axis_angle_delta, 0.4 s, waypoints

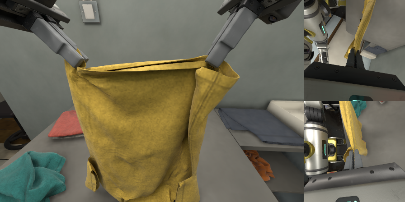R 342 -19 1174, -26 44 -86, 96 19 -19, 4. L 301 191 1172, 0 -71 -70, 96 19 -19, 3. Base. Head 14 29. Camera 128 22 1207, 85 22 -48, 25 -97 0

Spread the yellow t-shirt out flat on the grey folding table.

right position: 5.6 1.0 -3.5; rotation: -0.06 -1.00 -0.03 4.4; gripper: 0.6
left position: 5.5 1.0 -3.5; rotation: 0.55 -0.84 -0.02 5.0; gripper: 0.0
base: 0.0 0.0 0.0
